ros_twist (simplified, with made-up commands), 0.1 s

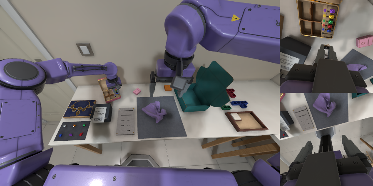R 348 -88 380, 0 0 -100, 0 -100 0, 94. L 573 189 101, -1 0 -100, 40 -92 0, 15. Base. Camera 127 2 645, 63 2 -78, 3 -100 0

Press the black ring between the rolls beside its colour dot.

right_twist: {linear: {x: 0.000, y: 0.000, z: 0.000}, angular: {x: 0.00, y: 0.00, z: 0.00}}
right_gripper: {position: 0.094}
left_twist: {linear: {x: 0.015, y: 0.005, z: -0.059}, angular: {x: -0.02, y: 0.00, z: 0.05}}
left_gripper: {position: 0.000}
cmd_vel: {linear: {x: 0.000, y: 0.000}, angular: {z: 0.00}}
